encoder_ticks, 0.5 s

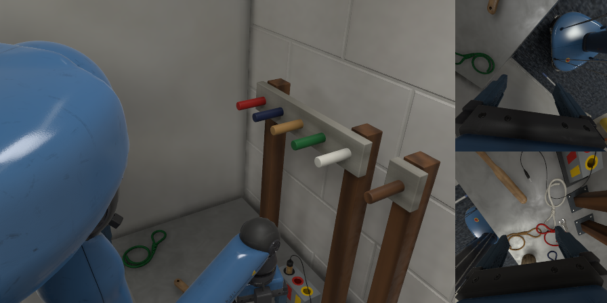R joints 40 -2 117 2 -113 120, 340 -426 981, 4 0 -100, 35 -94 2, 94. L joints -30 15 96 0 -111 100, 460 -6 982, 0 -1 -100, -94 34 -1, 94. Torso joints 800. Base. Camera -264 -434 1728, 86 10 -50, 12 -99 1
2503,2025,3385,2065,757,3417,94,1706,2218,3144,2052,786,3187,94,800,0,0,2048

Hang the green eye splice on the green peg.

2503,2025,3384,2066,758,3417,94,1706,2219,3143,2052,787,3187,94,800,13,6,1905
